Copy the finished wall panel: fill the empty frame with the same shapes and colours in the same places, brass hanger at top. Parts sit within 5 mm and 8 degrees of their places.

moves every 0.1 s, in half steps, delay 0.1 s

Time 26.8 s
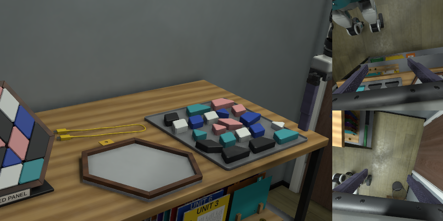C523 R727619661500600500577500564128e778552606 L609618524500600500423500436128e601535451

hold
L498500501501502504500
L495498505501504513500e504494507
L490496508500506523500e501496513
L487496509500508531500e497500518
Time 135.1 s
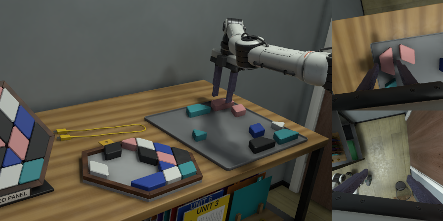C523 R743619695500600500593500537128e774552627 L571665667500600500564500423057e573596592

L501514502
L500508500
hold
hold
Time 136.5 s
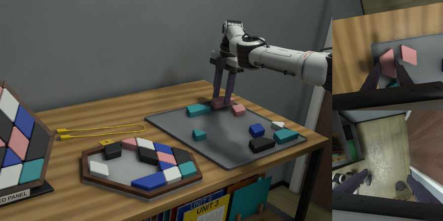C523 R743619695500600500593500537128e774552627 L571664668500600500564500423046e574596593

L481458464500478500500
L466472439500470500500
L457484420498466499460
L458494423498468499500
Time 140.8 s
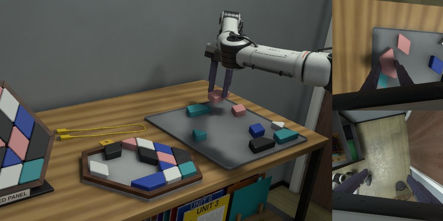C523 R743619695500600500593500537128e774552627 L563655654500600501582501443045e560594581

L447500403498464499500
L447500403498464499500
L449500404498464499500
L449502404498464499500
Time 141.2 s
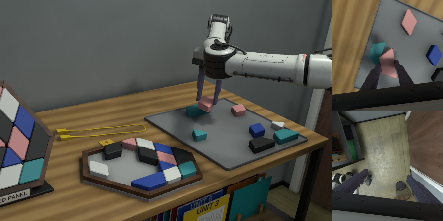C523 R743619695500600500593500537128e774552627 L551655633500600501595500468045e547595561

L447500403498462499500
L447500403499462498500
L447500403500464500500
L449500404500464500500
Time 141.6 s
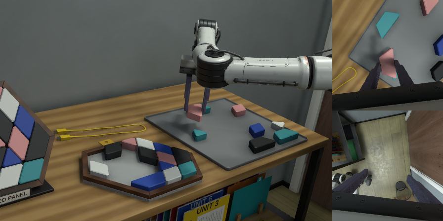C523 R743619695500600500593500537128e774552627 L541655614500600500600500493045e540594539

L448500406498464499500
L447500403498464499500
L447500403498464499500
L447500403498462499500
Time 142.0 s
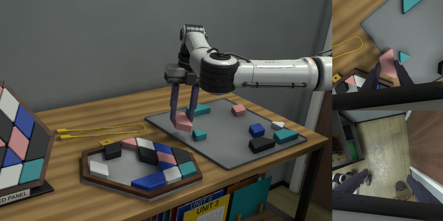C523 R743619695500600500593500537128e774552627 L528655590500600500597500524045e540590518

L447500405500462500500
L449500404500464500500
L449500404500464500500
L447500403498464501500
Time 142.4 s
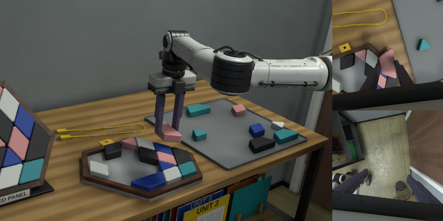C523 R743619695500600500593500537128e774552627 L516655568500600500586499551045e545583501

L447500405498464501500
L447500405500464500500e523482461
L447500403500462500500e522488464
L447500403499462502500
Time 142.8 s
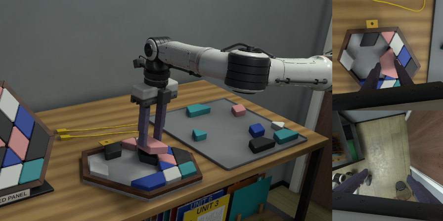C523 R743619695500600500593500537128e774552627 L506655549500600500571500571045e550577490

L448502406498464501500
L451508411498464499500
L458512425500466500500
L469514444499472502500
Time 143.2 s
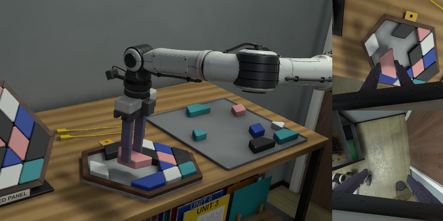C523 R743619695500600500593500537128e774552627 L493657526501600500545500589045e554575485

L482510466498482501500
L493504486
L499502498500498500500
hold
